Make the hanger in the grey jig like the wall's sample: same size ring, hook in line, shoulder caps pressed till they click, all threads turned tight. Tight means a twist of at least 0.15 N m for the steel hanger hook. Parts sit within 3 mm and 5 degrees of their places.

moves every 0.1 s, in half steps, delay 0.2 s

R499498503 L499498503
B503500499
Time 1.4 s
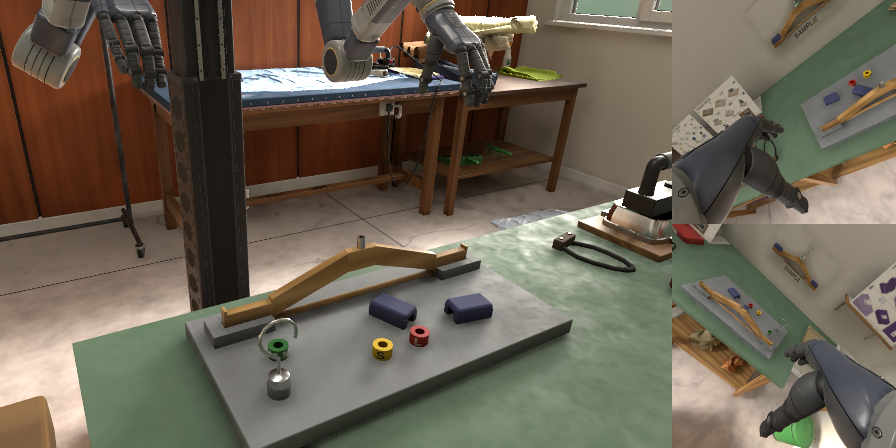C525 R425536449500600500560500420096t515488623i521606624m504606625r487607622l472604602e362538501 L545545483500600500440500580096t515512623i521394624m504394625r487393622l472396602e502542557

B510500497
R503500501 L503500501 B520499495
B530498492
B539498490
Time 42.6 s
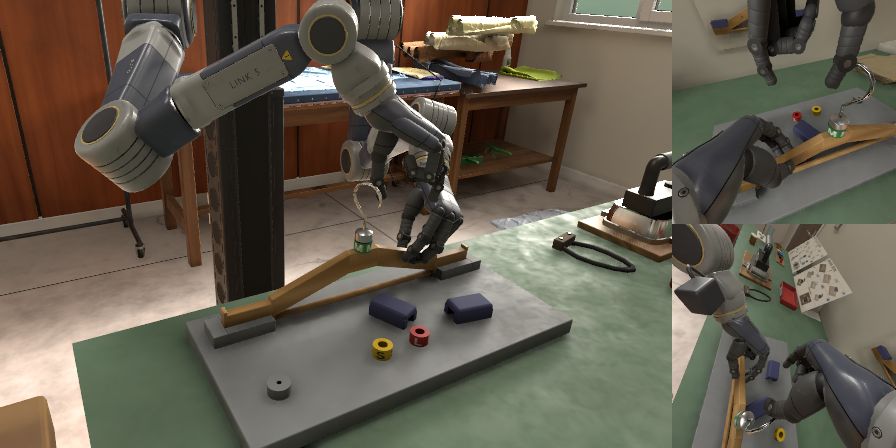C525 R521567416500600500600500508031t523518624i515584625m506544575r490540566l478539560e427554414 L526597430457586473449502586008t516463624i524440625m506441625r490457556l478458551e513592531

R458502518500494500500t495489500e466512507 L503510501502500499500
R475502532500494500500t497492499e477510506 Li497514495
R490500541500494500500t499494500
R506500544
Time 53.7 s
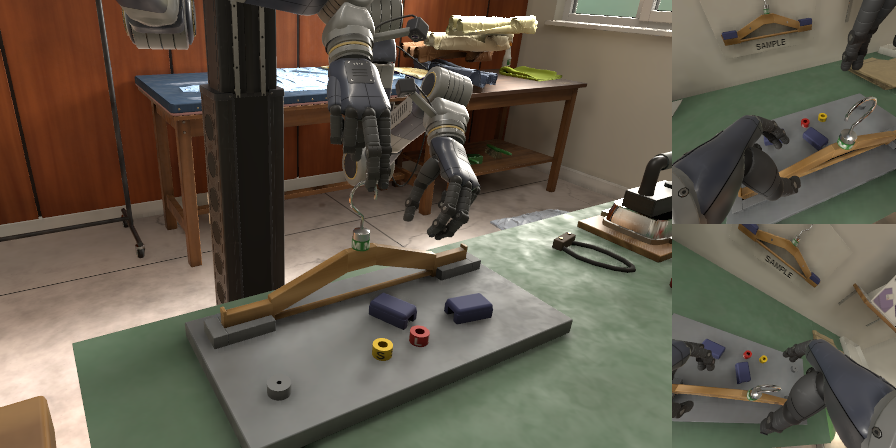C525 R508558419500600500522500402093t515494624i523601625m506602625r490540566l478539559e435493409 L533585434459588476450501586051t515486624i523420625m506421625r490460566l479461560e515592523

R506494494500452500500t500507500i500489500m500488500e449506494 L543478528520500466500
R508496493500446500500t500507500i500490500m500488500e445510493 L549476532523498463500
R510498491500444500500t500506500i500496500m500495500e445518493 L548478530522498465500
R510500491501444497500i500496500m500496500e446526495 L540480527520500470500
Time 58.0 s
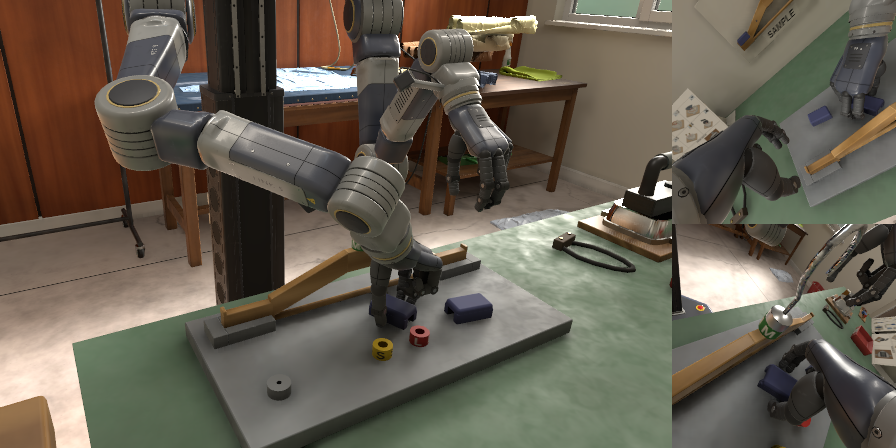C525 R520607406500600500560500580050t515514624i523579625m506579625r490540567l479539560e437544410 L551578445500600500449500586051t515486624i523420625m506421625r490460566l479461560e521588509

Rt500503500i500496500m500496500
Rt500503500i500496500m500496500
Rt500503500i500496500m500496500
Rt500503500i500496500m500496500
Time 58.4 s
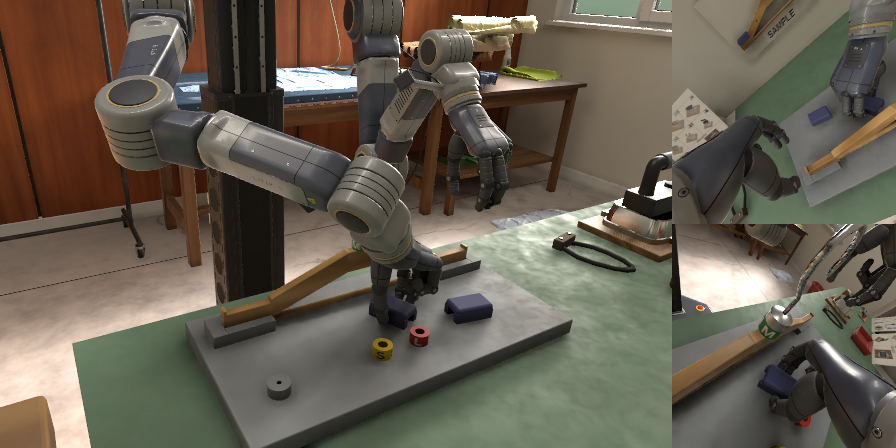C525 R520607406500600500560500580038t515520624i523573625m506573625r490540567l479539560e437544410 L551578445500600500449500586051t515486624i523420625m506421625r490460566l479461560e521588509

Rt500500501i500495500m500496500
Rt500505500i500498500m500498500r500500499
Rt501517496i499493498m500494497r500500497l500500498
Rt503529491i499488496m499489495
R500498500t503531490i498486496m499487495r500500497l501500497 L500500500
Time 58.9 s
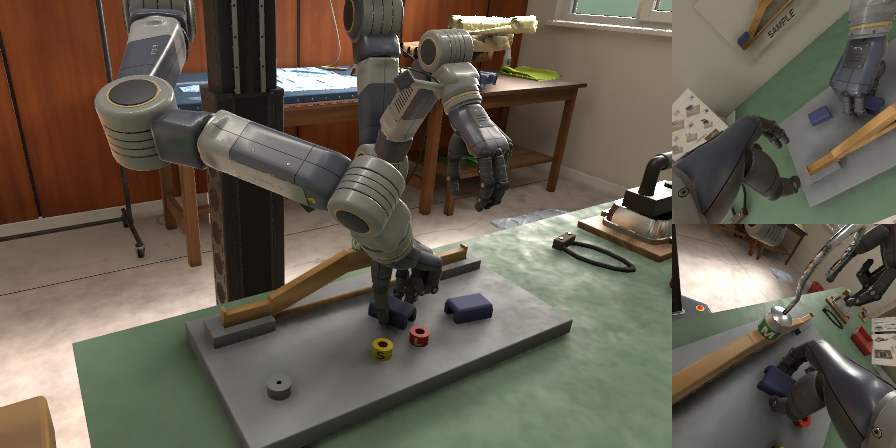C525 R520607406500600500560500580032t515522624i524569625m506569625r490540565l479539559e437544410 L551578445500600500449500586051t515486624i523420625m506421625r490460566l479461560e521588510

R501492502t503530490i498484496m499485495r500500497 L497504492498502501500
R499482503r500500497l501501497e498486494 L498510480497504503500
R496466501500502500500i499483495r500500497 L498518461496506508500
R496450501500504500500r500500497l500500498 L496526444495508510500
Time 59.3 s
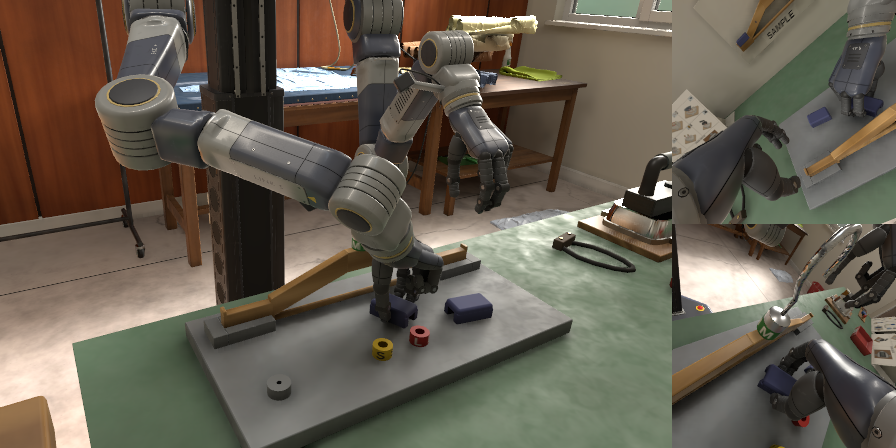C525 R520606406500600500560500580030t515524624i523569625m506569625r490540562l479539557e437544410 L551579443499600500450500587051t515486624i523420625m506421625r490460566l479461560e521588510

R494428500500506500500i498484495r500500497l500500498 L495534428493512511500
R489416499500510500500e474462485 L494538418493512511500
R483416499500518500500r500501498l500501498e461460485 L493540416492512513500
R474428498500528500500 L493540420492512513500
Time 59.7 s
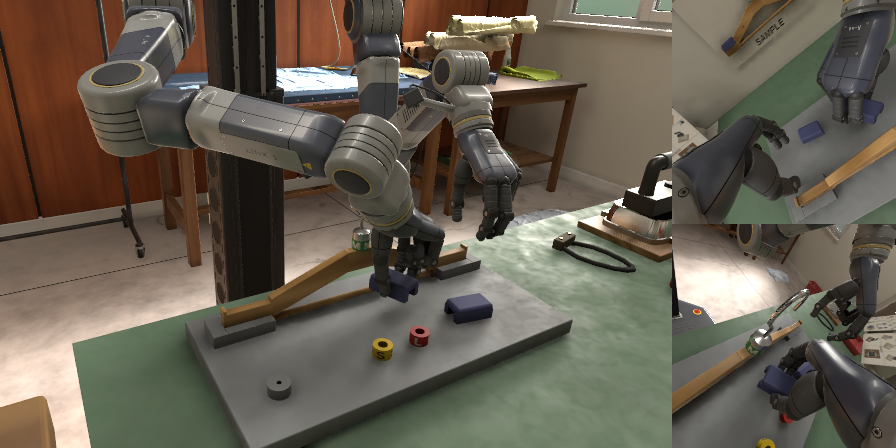C525 R519591406501600500564500577030t515523624i523568625m506568625r491540558l479540553e432537407 L550586427490599496457499590051t515486624i523420625m506421625r490460566l479461560e522587505

R465448495500538500500 L494536432493510511500
R458470493500546500500r499501499l500501499 L496530449494508508500
R453488492500552500500e420494506 L498522469
R449496494500556500500e417490511 L499514485498502501500
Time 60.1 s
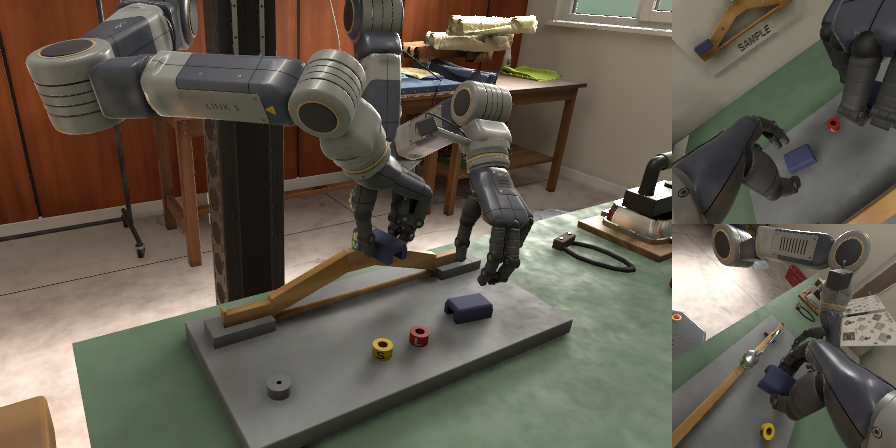C525 R512579404501600499583500556030t515523624i523568625m506568625r490541557l478541552e418532406 L548595412481598494465499594051t515486624i523420625m506421625r490460566l479461560e523584500

R449498494500558500500r500502499e418486514 L499506496
R449498494502558499500e428486518 L499502503498500501500
R449498492502558499500e431482521
R449500492500558500500e435474521
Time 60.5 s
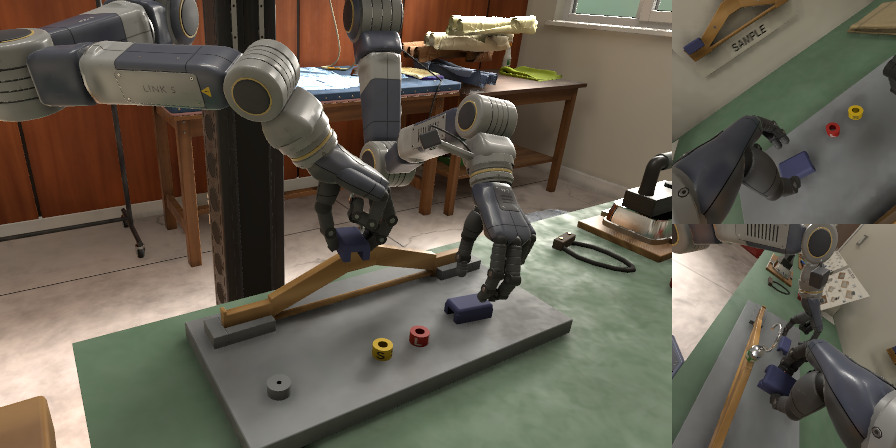C525 R501579402500600500599500517030t515523624i523568625m506568625r490543556l478542551e399529409 L548597409480598493466500594051t515486624i523420625m506421625r490460566l479461560e523584500

R449500494501558502500 L501500502
R451500493501558502500
R451506491500558500500
R449516492500558500500
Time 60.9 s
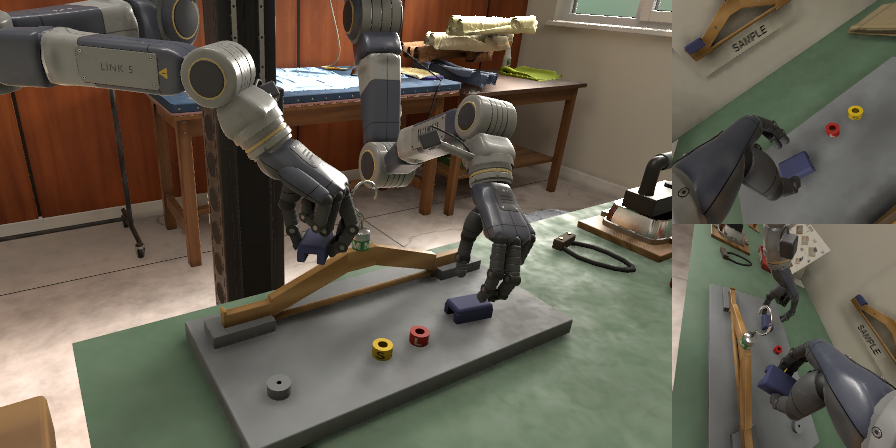C525 R491579400500600500598500478030t515523624i523568625m506568625r490543556l478542551e389525413 L548597409480598493465500594051t515486624i523420625m506421625r490460566l479461560e523584500

R449526494500558500500
R451532493500558500500t502530489
R453536492500554500500
R458538493498550501500
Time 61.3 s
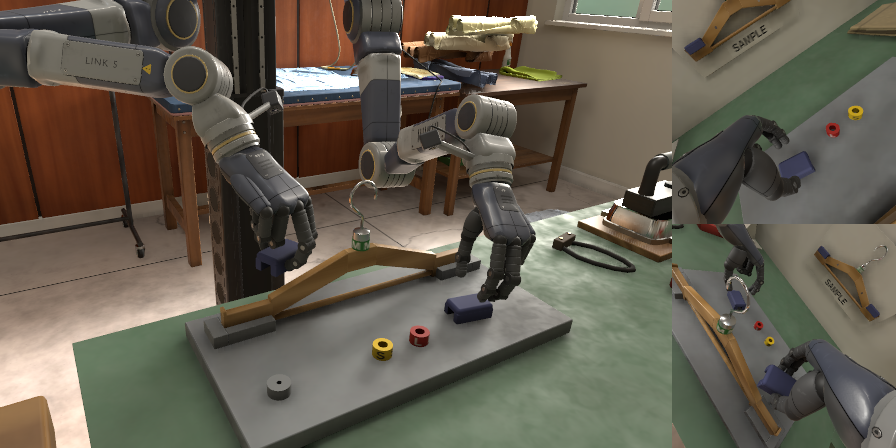C525 R480584398500600500579500439030t515523624i523568625m506568625r490543556l478542551e381526418 L548597409480598493465500594051t515486624i523420625m506421625r490460566l479461560e523584500

R466538494499540503500e496536512
R476534497501530502500e501528508
R487526500500516500500e502520506
R494516502500506500500
